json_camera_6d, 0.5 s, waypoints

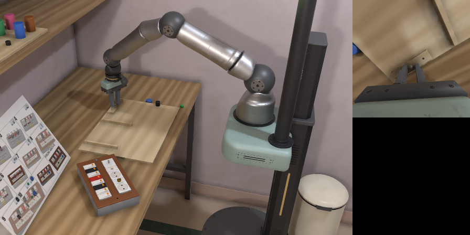R -280 -68 1900, -2 85 53, -70 36 -62, 21. Base. Camera 996, 2 -85 -53
{"arm": {"position": [-0.280, -0.068, 1.900], "rotation": [0.716, 0.383, -0.584, -0.698, 0.365, -0.616], "gripper": 0.021}, "base": [0.000, 0.000, 0.000]}

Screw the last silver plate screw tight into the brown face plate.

{"arm": {"position": [-0.279, -0.076, 1.895], "rotation": [0.715, 0.384, -0.584, -0.699, 0.364, -0.616], "gripper": 0.000}, "base": [0.000, 0.000, 0.000]}
